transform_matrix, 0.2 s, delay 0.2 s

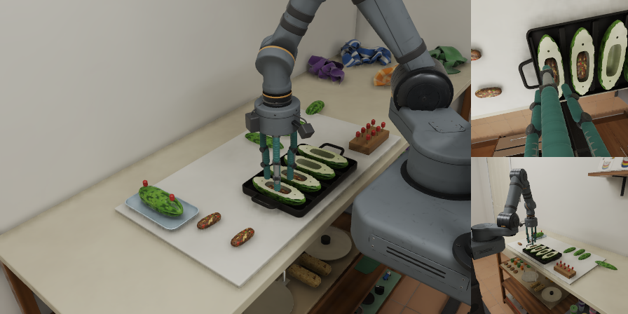R 420 28 84, 0 -1 -100, 56 -83 1, 48. Base. Camera -132 727 671, 61 -61 -51, -73 -68 -6
matrix: 0.830 0.557 0.003 0.420 0.557 -0.830 -0.006 0.028 0.000 0.006 -1.000 0.084; gripper: 0.048
base: 0.000 0.000 0.000

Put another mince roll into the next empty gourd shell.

matrix: 0.961 0.278 -0.003 0.414 0.278 -0.961 -0.003 0.077 -0.003 0.002 -1.000 0.083
